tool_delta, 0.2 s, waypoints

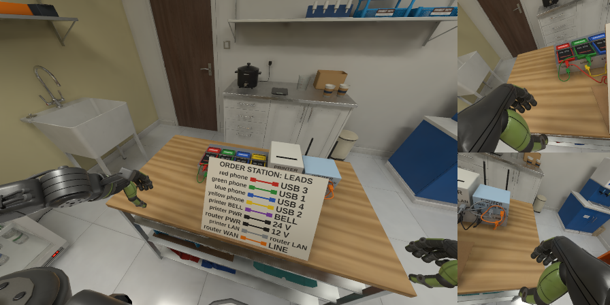R 439 428 114, -21 96 18, 65 0 76, 56, tips 15 11 124, 21 82 126, 4 82 125, -13 83 121, -28 85 109. L -277 431 307, 24 97 4, 17 0 -99, 56, tips 15 -11 124, 21 -82 126, 4 -82 125, -12 -83 122, -28 -85 109. Base. Head 16 39. Camera 629, 0 63 78, 100 0 0

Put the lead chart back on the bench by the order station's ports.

R500502501500500500501t500500500i500500500l500499500 L500499500500500500499t500501500i500500500r500500500l500500500
